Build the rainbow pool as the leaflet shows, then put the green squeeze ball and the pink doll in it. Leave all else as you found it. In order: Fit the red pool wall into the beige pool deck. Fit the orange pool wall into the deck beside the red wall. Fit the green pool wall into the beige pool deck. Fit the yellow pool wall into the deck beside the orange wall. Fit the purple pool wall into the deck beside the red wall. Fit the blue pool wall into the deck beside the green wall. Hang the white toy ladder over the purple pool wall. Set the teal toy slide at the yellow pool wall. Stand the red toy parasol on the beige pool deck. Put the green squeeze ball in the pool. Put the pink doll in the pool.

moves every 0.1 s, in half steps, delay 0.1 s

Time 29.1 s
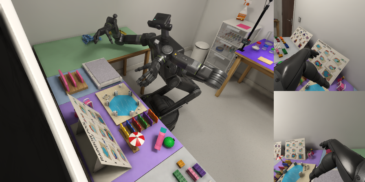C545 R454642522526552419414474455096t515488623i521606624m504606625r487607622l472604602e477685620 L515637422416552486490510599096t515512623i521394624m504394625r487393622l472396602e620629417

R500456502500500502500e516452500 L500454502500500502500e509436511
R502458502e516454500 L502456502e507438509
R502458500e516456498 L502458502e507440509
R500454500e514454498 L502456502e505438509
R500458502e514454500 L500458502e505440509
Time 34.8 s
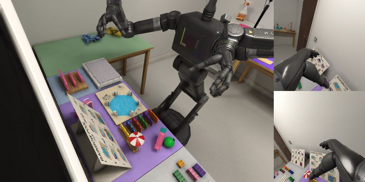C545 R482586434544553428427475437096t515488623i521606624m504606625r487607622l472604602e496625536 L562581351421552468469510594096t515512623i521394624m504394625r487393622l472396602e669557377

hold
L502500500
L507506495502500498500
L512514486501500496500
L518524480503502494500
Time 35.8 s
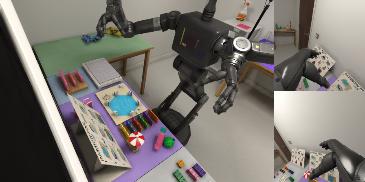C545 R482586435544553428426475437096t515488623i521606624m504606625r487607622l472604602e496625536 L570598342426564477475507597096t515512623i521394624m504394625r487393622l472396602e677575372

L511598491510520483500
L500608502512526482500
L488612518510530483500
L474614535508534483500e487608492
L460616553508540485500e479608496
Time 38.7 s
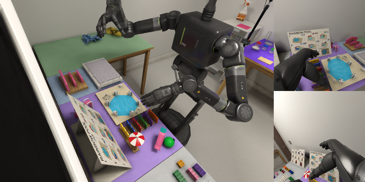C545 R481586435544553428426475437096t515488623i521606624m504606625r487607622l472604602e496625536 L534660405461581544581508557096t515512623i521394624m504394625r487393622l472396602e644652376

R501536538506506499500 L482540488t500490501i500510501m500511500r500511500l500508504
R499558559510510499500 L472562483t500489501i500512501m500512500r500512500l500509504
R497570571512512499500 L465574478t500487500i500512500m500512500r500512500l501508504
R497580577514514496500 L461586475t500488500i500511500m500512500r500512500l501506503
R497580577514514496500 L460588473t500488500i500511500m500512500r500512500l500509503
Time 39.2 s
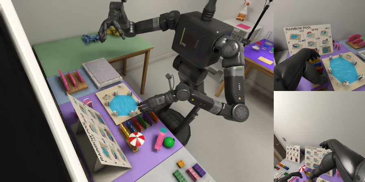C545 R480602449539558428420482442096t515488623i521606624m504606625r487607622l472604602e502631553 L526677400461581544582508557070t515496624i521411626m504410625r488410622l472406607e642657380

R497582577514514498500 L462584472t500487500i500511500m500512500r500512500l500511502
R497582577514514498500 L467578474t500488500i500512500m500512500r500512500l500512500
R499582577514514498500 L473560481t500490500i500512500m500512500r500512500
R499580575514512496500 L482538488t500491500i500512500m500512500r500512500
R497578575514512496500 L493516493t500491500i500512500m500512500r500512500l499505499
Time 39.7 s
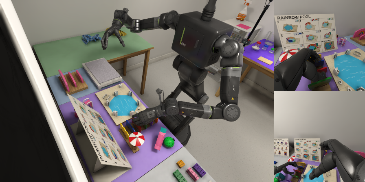C545 R479624469531566431413490451096t515488623i521606624m504606625r487607622l472604602e515632578 L518695394461581544582508557035t515479624i521429626m504429625r488429622l473422609e636661384

R497582575514514498500 L500506496498500500500t500490500i500506500m500505500r500505500l500511500
R499580573514514498500e555468568 L502498500t500501500i500502500m500501500r500504500l500512500
R499582575516512498500e558506547 Lt501491498i500507498m500504499
R497580573514512496500e560534531 Lt500498500i500502500m500502500l500501500
R498576567514514496500 Lt500492498i500504499m500502499l500501500
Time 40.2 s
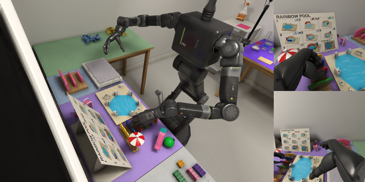C545 R477645489524573436408497461096t515488623i521606624m504606625r487607622l472604602e530631593 L518696394461581544582509557016t516469624i521440625m504437625r488436622l472434609e636661384

R498562553512512497500 Lt501482494i500508497m500504498
R500540536508506499500 Lt500499500i500500499m500501500
R500522518 Lt501493498i500503499m500503499
Lt499511504i500493503m500498502
Li500495502m500498501
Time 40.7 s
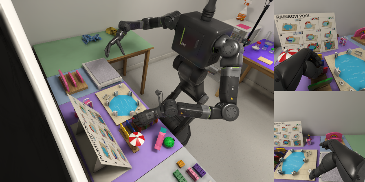C545 R477655498521576439406500467096t515488623i521606624m504606625r487607622l472604602e537635596 L518696394461581544582509557006t516461622i521442624m504440624r488436622l472435609e636661384

hold
hold
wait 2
R502496498 L500500498
L500500496
hold
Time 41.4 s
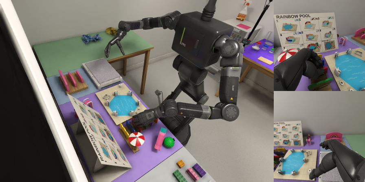C545 R477655498522576439406500466096t515488623i521606624m504606625r487607622l472604602e537635596 L518696394461581544582509557017t515469625i521437626m504437625r488436622l472435609e635661384

R502498498
hold
hold
L500514498500498502500
L498532496
L498544496
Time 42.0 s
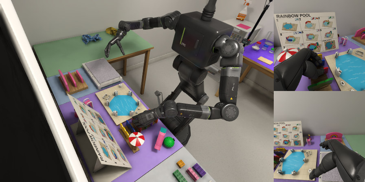C545 R477655498522576439406500466096t515488623i521606624m504606625r487607622l472604602e537635596 L517699393460581543581509558017t515469625i521437626m504437625r488436622l472435609e635662385

L498546498
L500542500
L502530500
L502514498
hold
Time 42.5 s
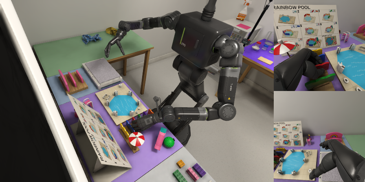C545 R477655498522576439406500466096t515488623i521606624m504606625r487607622l472604602e537635596 L517708393460581543581509558017t515469625i521437626m504437625r488436622l472435609e635664387

hold
Lt500496500i500503500m500503500r500503500l500502500
Lt500494500i500505500m500505500r500505500l500505500
Lt500494500i500506500m500505500r500505500
Lt500494500i500506500m500505500r500505500l500505500
Lt500495500i500506500m500505500r500505500l500505500
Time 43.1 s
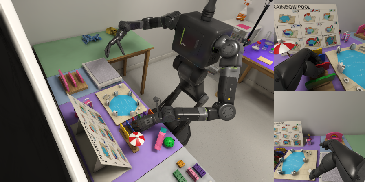C545 R477655498522576439406500466096t515488623i521606624m504606625r487607622l472604602e537635596 L517708393460581543581509558007t515464625i521442626m504442625r488441622l472439609e634664387

Lt500494500i500506500m500505500r500505500l500505500
Lt500497499i500503499m500501499r500506500l500505500
Lt501492497i500504498m500501499r500506500l500506500
Lt501489496i499504498r500502499
L500500498r500503499l501501500
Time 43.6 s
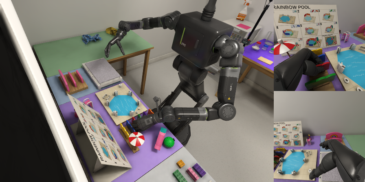C545 R477655498522576439406500466096t515488623i521606624m504606625r487607622l472604602e537635596 L517708393460581543581510558003t515463625i521445626m504445625r487447623l471446609e634664387

L498496496i499505498r501504498l501501500
L498476496r501503499
L498454500502496500500
L491436507500488498500t500490497l501502499
L484434516500478498500
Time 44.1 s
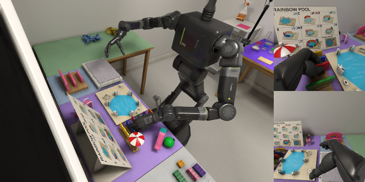C545 R477655498522576439406500466096t515488623i521606624m504606625r487607622l472604602e537635596 L516702393459581543580509559002t515462625i521444626m504445625r488447622l472448610e634664387

L476448521500468498500e469530544
L473468524500464496500
L471482524500464496500
L471490524500462496500
L473494524498462496500
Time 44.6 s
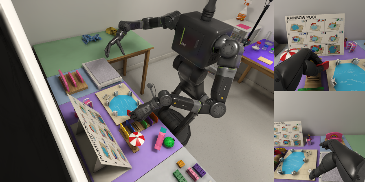C545 R477655498522576439406500466096t515488623i521606624m504606625r487607622l472604602e537635596 L509692398451582529560507580002t515462625i521444626m504445625r488448622l473449609e623673402

L473496524498464496500e446510553
L471498526500464496500e442498535
L469498524500462496500e437492528
L471500524498462496500e435490530
L471496524498464496500e434488540
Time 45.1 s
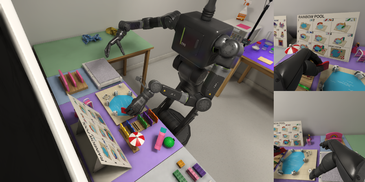C545 R477655498522576439406500466096t515488623i521606624m504606625r487607622l472604602e537635596 L501692404447584511530506595002t515462625i521444626m504445625r488448622l473449609e608673413

L473496524500466496500e437486548
L475498523500468496500e438480540
L480500519500474496500e450480522
L487498510500484498500e465482510
L494504503500492500500e482488500
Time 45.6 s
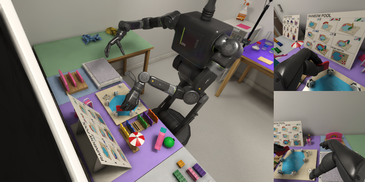C545 R477655498522576439406500466096t515488623i521606624m504606625r487607622l472604602e537635596 L494692409449586496503507600002t515462625i521444626m504445625r488448622l473449609e595669420

L500508500e493492493
hold
L502502498
hold
hold
L502498500
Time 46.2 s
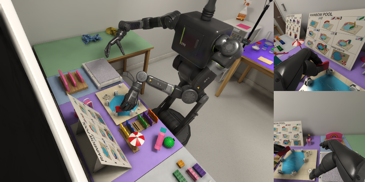C545 R477655498522576439406500466096t515488623i521606624m504606625r487607622l472604602e537634596 L493693410449586494500507600002t515462625i521444626m504445625r488448622l473449609e594668419

Lt499491497i500506498r500502499
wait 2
L502500504496502499500
L505504507492504497500e495496491
L505508505e494494485
L502508500e494494487
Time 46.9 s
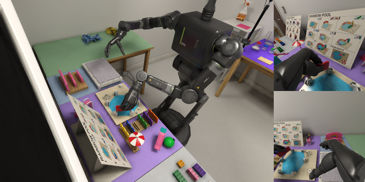C545 R477655498522576439406500466096t515488623i521606624m504606625r487607622l472604602e537635596 L494694411450586492502511599002t515462625i521444626m504445625r487448622l473449609e594667418

L498506498500500500500e496494497
L496504499e494496501
R502498498 L498506498
L502510500500500502500
L506510499499500508500
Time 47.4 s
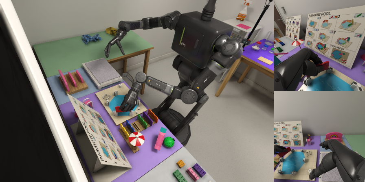C545 R477655498522576439406500466096t515488623i521606624m504606625r487607622l472604602e537634596 L493696411450586492502511599002t515462625i521444626m504445625r487448622l473449609e594667417

L508510499499500510500
L508512499499500510500
L506512499501500508500
L506508499
L502502500500500502500
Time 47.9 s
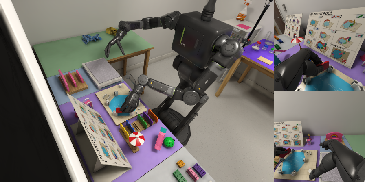C545 R477655498522576439406500466096t515488623i521606624m504606625r487607622l472604602e537634596 L494699411444582491501511599002t515462625i521444626m504445625r487448622l473449609e598669417

L502500500
hold
hold
hold
L504506498500500502500
L504516500501500506500t498491497r501503499
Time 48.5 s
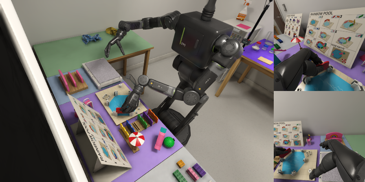C545 R477655498522576439406500466096t515488623i521606624m504606625r487607622l472604602e537634596 L494699411443582491501511599002t515462625i521444626m504445625r487448622l473449609e598669417

L504524500
L502528498
L502524498
L502516500t499494498i500504499r500502499
L502506500t500498500i500501500r500501500
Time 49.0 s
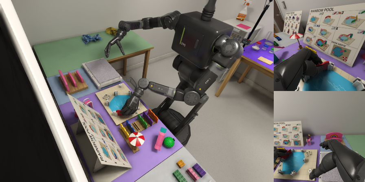C545 R477655498522576439406500466096t515488623i521606624m504606625r487607622l472604602e537634596 L495706411441581491501511599002t515462625i521444626m504445625r488448622l473449609e599671418

Lt500501500i500499500m500499500r500499500l500499500
Lt500501500i500499500m500498500r500498500l500498500
Lt500502500i500498500m500497500r500498500l500497500
Lt500502500i500498500m500497500r500497500l500497500
Lt500506499i500495499m500494500r500493500l500494500
Li500495499r500492499l500491500
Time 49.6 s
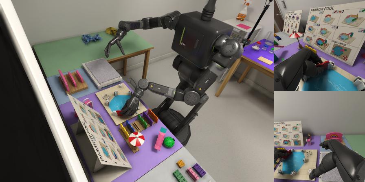C545 R477655498522576439406500466096t515488623i521606624m504606625r487607622l472604602e537634596 L495706411441581492501511599010t515465625i521441626m504441625r488444622l473444609e599671418

Lr500493499l500491500
Ll500493500
L500494498r500498500
L500474498
L504450500e496494486
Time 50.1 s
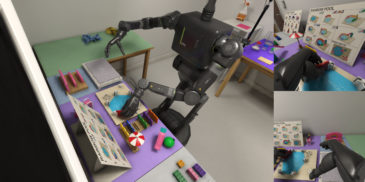C545 R477655498522576439406500466096t515488623i521606624m504606625r487607622l472604602e537634596 L495704411441581492501511599017t515469624i521437625m504437625r488437621l473435609e599670418

L518434496498508500500i500501500e510496471
L534430494500518498500e531500456
L555452489500526498500e560506444
L569474486500534498500
L577490487500540498500
